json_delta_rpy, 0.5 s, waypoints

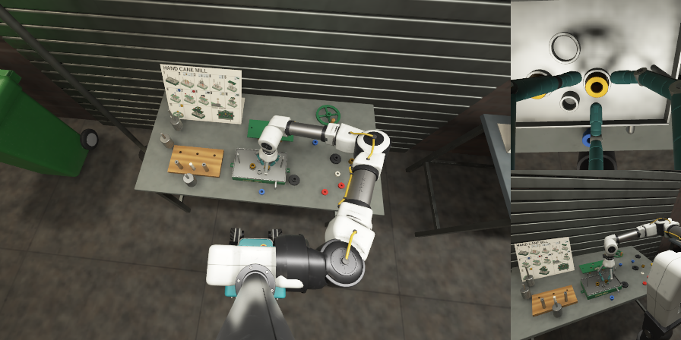R 469 -48 72, 0 0 -100, -59 -81 0, 39, tips 0 -26 200, 22 13 200, -22 13 200. Base. Camera 36 -5 1145, 36 1 -93, 3 -100 0

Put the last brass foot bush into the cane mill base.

{"arm": {"position": {"x": 2.3, "y": -11.6, "z": 134.1}, "rotation": {"roll": 0.0, "pitch": 0.0, "yaw": -0.1}, "thumb": {"thumb_x": 0.0, "thumb_y": -1.0, "thumb_z": 0.0}, "index": {"index_x": 0.6, "index_y": -0.1, "index_z": 0.2}, "middle": {"middle_x": 0.5, "middle_y": 0.0, "middle_z": 0.0}}}
